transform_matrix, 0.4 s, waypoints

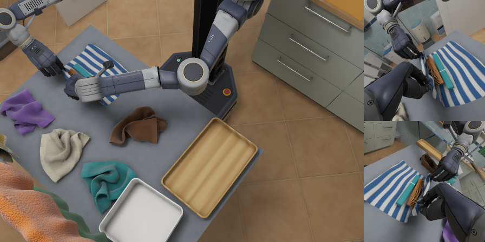R 555 -257 83, -9 4 -100, 4 100 4, 0, tips 15 39 123, 21 54 125, 4 54 125, -13 49 121, -28 52 109. L 562 -101 83, -8 -4 -100, -4 100 -4, 0, tips 15 -40 124, 21 -53 125, 4 -53 125, -12 -49 122, -28 -51 110. Base. Camera 766 494 1099, -30 -23 -93, -61 79 0
right matrix: -0.995 0.042 -0.087 0.555 0.039 0.998 0.040 -0.257 0.089 0.036 -0.995 0.083; gripper: 0.000; thumb: 0.015 0.039 0.123; index: 0.021 0.054 0.125; middle: 0.004 0.054 0.125; ring: -0.013 0.049 0.121; little: -0.028 0.052 0.109
left matrix: -0.996 -0.037 -0.084 0.562 -0.034 0.999 -0.040 -0.101 0.085 -0.037 -0.996 0.083; gripper: 0.000; thumb: 0.015 -0.040 0.124; index: 0.021 -0.053 0.125; middle: 0.004 -0.053 0.125; ring: -0.012 -0.049 0.122; little: -0.028 -0.051 0.110
base: 0.000 0.000 0.000

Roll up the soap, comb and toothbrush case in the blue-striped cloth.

right matrix: -0.979 0.073 -0.189 0.532 0.065 0.997 0.047 -0.257 0.192 0.034 -0.981 0.079; thumb: 0.015 0.041 0.123; index: 0.021 0.052 0.125; middle: 0.004 0.055 0.125; ring: -0.013 0.050 0.121; little: -0.028 0.051 0.109
left matrix: -0.979 -0.065 -0.191 0.539 -0.057 0.997 -0.049 -0.101 0.193 -0.037 -0.980 0.078; thumb: 0.015 -0.042 0.123; index: 0.020 -0.052 0.125
